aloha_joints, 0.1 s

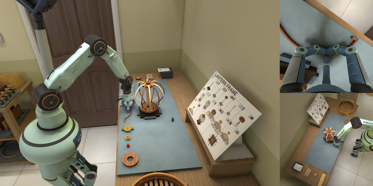R joints -36 47 102 -6 27 -48, 394 300 17, 0 1 -100, 1 100 1, 3, tips 0 -8 132, 7 4 132, -11 7 132. Torso joints 307. Base. Camera 437 -853 851, 4 85 -52, 100 -7 -5
[-0.623, 0.821, 1.774, -0.107, 0.472, -0.842, 0.02, 0.000, -0.008, 0.132, 0.007, 0.004, 0.132, -0.011, 0.007, 0.132, 0.307, 0.000, 0.000, 0.000]

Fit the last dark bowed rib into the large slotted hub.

[-0.625, 0.795, 1.783, -0.105, 0.487, -0.844, 0.00, 0.000, -0.002, 0.128, -0.002, -0.001, 0.125, -0.004, 0.002, 0.126, 0.307, 0.000, 0.000, 0.000]
